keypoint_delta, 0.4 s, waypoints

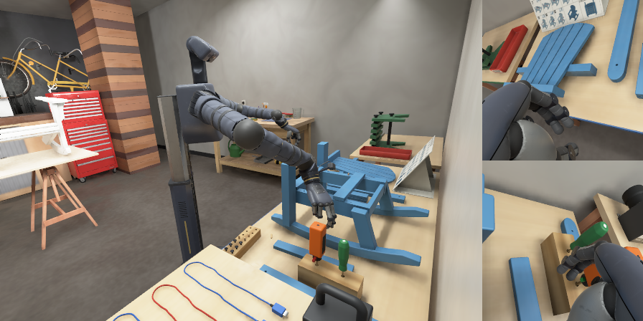R 269 492 769, 0 100 -1, 24 -1 -97, 63, tips 15 7 124, 24 86 126, 6 85 125, -10 41 66, -21 39 59. L 316 387 1510, 0 100 0, -100 0 -6, 17, tips 15 -31 124, 24 -62 125, 6 -63 125, -10 -40 66, -21 -39 60. Base. Camera 664, -2 30 95, 100 7 0

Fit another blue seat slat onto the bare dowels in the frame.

R500530487526499499475500503t500500500i500500500m500500500r500500500l500500499 L500500500496500500504500500t500500500i500500500m500500500r500500500l500500500 B500500500
